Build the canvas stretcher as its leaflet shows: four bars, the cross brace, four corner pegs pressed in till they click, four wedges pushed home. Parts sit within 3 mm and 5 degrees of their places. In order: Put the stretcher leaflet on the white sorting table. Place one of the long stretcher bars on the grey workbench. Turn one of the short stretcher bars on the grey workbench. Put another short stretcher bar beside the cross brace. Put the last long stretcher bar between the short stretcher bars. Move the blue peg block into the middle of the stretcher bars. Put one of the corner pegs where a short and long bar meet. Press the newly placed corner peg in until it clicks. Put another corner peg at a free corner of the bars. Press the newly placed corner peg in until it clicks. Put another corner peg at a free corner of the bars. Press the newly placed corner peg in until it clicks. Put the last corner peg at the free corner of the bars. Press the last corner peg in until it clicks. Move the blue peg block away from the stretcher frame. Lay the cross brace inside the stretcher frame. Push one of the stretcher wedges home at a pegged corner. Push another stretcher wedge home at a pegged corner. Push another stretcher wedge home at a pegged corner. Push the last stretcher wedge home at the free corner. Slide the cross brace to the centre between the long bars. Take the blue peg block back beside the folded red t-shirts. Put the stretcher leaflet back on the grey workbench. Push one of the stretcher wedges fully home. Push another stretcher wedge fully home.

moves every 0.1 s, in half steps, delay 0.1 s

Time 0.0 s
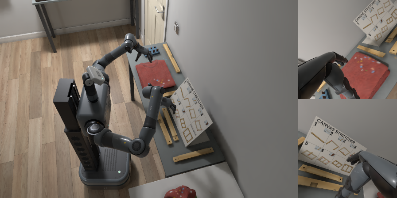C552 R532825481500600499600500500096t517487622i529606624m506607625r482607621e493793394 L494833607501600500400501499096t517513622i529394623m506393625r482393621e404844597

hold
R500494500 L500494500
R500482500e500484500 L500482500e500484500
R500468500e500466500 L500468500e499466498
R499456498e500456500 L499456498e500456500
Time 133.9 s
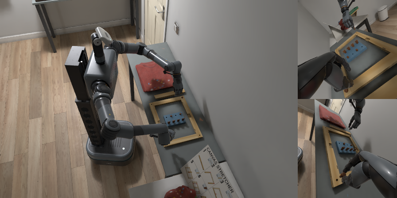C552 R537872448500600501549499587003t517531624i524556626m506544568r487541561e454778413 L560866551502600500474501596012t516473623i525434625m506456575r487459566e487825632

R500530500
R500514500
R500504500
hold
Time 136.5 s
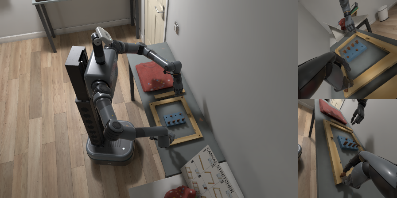C552 R538881448502600499550500587004t516530624i524557626m506544568r487541561e457782414 L560866551501600500474501596012t516473623i525434625m506456575r487459566e487825632

Rt500497500i500503500
Rt500493499i501509499m500500502r500500502
Rt501496500m500500504r500499504
Rt500499500i500505500m500500505r500499504
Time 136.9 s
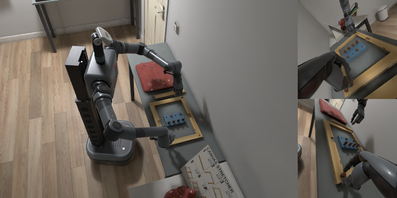C552 R538881448502600499550500587010t516526624i525562626m506544569r487541561e457782414 L560866551501600500474501596012t516473623i525434625m506456575r487459566e487825632

Rt500502500i500501500r500500503
Rm500500502r500500502
hold
Rm500500501
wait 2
R498488501
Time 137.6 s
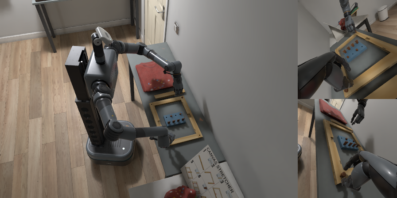C552 R538881448502600499550500587013t517526624i525566625m506544575r487540566e457782414 L560866551501600500474501596012t516473623i525434625m506456575r487459566e487825632

R498478501
R502480508
R504488518503500501500e511494504
R506496523503500503500
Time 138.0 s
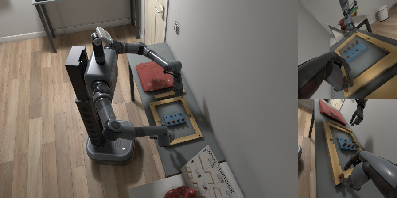C552 R538878449502600499550500587013t517526624i525566625m506544575r487540566e456780414 L560866551501600500474501596012t516473623i525434625m506456575r487459566e487825632

R505500522
R502504514
R501506506
R499508503
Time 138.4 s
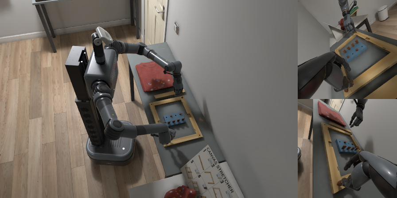C552 R539878453501600500550499587013t517526624i525566625m506544575r487540566e458780414 L560866551501600500474501596012t516473623i525434625m506456575r487459566e487825632

R500510500
R499514498
R499516498
R500518500501500502500
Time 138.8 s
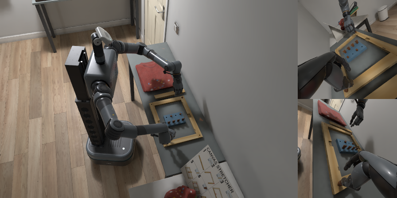C552 R539879454501600500550499587012t517527623i525566625m506544575r487540566e459781415 L560866551502600500474501596012t516473623i525434625m506456575r487459566e487825632

R501518502
R499524503
R498528501
hold
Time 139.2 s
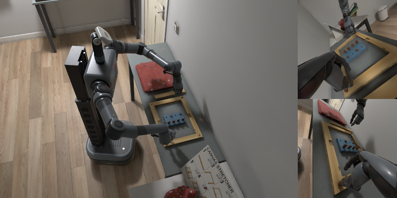C552 R540880454500600500550500587013t516526623i525566625m506544575r487540566e460782415 L560866551502600499474501596012t516473623i525434625m506456575r487459566e487825632

R497524499
hold
Rt500500501
hold
hold
